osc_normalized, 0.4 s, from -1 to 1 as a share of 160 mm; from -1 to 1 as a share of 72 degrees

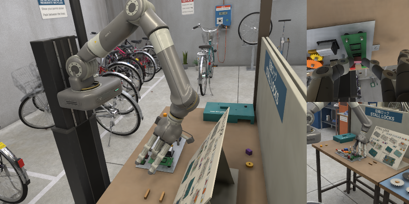R 481 -95 53, -44 -10 -89, 0 -99 11, 16, tips 0 -21 176, 30 108 170, 0 18 178, -30 108 170. Base. Camera 874 -759 599, -47 80 -38, 88 47 -10

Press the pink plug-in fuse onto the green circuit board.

[-0.003, 0.005, -0.022, 0.014, -0.001, -0.021, 0.98, 0.000, 0.000, 0.000, 0.000, 0.000, 0.000, 0.000, 0.000, 0.000, 0.000, 0.000, 0.000, 0.000, 0.000, 0.000]
